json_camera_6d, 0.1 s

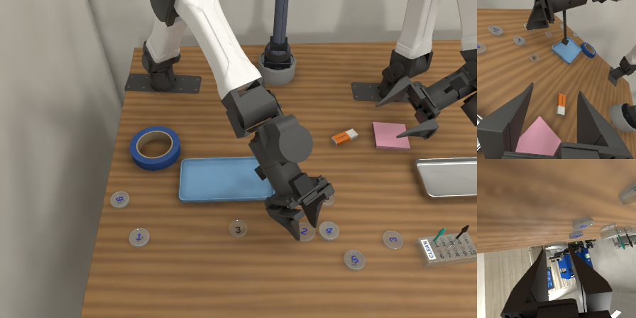R 121 129 733, 49 86 15, 79 -51 33, 38. L 315 -83 815, -86 50 13, -45 -85 28, 75. Camera 702, 0 -62 -78
{"right": {"position": [0.121, 0.129, 0.733], "rotation": [-0.353, 0.045, 0.934, 0.794, -0.514, 0.325], "gripper": 0.038}, "left": {"position": [0.315, -0.083, 0.815], "rotation": [-0.251, -0.176, -0.952, -0.453, -0.848, 0.276], "gripper": 0.075}}

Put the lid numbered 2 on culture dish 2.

{"right": {"position": [0.141, 0.101, 0.745], "rotation": [-0.322, 0.070, 0.944, 0.759, -0.576, 0.302], "gripper": 0.036}, "left": {"position": [0.315, -0.083, 0.815], "rotation": [-0.251, -0.176, -0.952, -0.452, -0.848, 0.276], "gripper": 0.075}}
